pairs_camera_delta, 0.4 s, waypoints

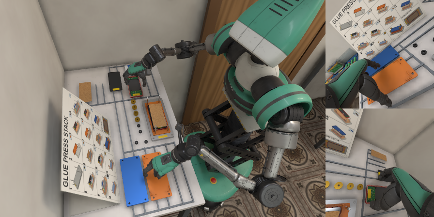R -137 -129 1154, -4 62 78, -98 -18 9, 71, tips 15 4 125, 24 90 125, 7 90 125, -10 40 66, -22 39 60. L -13 254 940, -8 62 78, 97 -15 21, 96, tips 15 11 123, 23 -103 125, 7 -105 125, -10 -40 66, -22 -39 60. Base. Camera 948, 6 -62 -78

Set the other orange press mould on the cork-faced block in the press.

R: position x=-63 y=-64 z=+39 rotation rx=-0.6 ry=+8.2 rz=+11.6 grip=+1 thumb thumb_x=+0 thumb_y=+0 thumb_z=+0 index index_x=+0 index_y=+0 index_z=+0 middle middle_x=+0 middle_y=+0 middle_z=+0 ring ring_x=+0 ring_y=+0 ring_z=+0 little little_x=+0 little_y=+0 little_z=-1 | L: position x=-1 y=+3 z=+4 rotation rx=+0.2 ry=+0.4 rz=-0.2 thumb thumb_x=+0 thumb_y=+0 thumb_z=+1 index index_x=+0 index_y=-2 index_z=+0 middle middle_x=+0 middle_y=+0 middle_z=+0 ring ring_x=+0 ring_y=+0 ring_z=-1 little little_x=+0 little_y=+0 little_z=+0 | base forward=+0 left=+0 turn_left=+0.0
